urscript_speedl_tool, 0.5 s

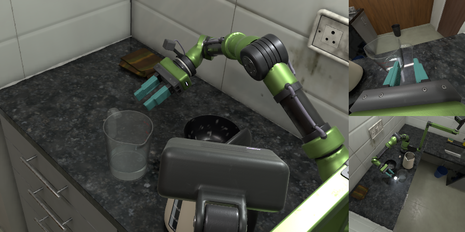R -30 690 887, -72 47 -51, -59 -5 80, 36. Camera 830, 4 64 77, 100 -7 0

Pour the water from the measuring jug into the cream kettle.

speedl(in_tool([-0.033, 0.017, 0.086, -0.08, 0.10, 0.14]), a=5)
rq_move(158)
